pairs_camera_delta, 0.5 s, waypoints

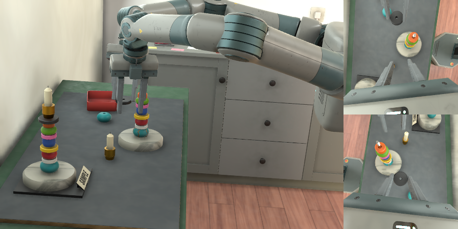R -154 -56 1840, -9 100 -4, -99 -8 7, 50. L -122 -18 1668, -11 84 54, 97 -1 23, 50. Camera 743, 6 -93 -36

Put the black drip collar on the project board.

R: position x=-15 y=+86 z=+48 rotation rx=-0.1 ry=-0.1 rz=+0.4 grip=-6 | L: position x=+33 y=-50 z=+71 rotation rx=+10.4 ry=+1.7 rz=+2.5 grip=-3
